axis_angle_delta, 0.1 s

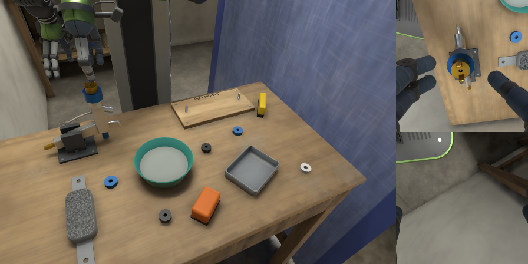R 155 -221 106, 18 0 -98, 98 0 18, 126, tips 0 -75 146, 12 74 147, -12 74 147. L 393 -29 247, 0 0 -100, 99 14 0, 55, tips 0 37 146, 12 -35 147, -12 -35 147. Camera 923 180 563, -71 6 -70, 3 100 6

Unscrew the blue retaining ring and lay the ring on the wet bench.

right position: 0.0 0.0 0.0; index: 0.0 0.0 0.0; middle: 0.0 0.0 0.0
left position: 0.1 -0.8 -1.7; rotation: -0.04 0.00 -1.00 11.0; gripper: 5.6; thumb: 0.0 0.0 -0.1; index: 0.0 -0.1 -0.1; middle: 0.0 -0.1 -0.1
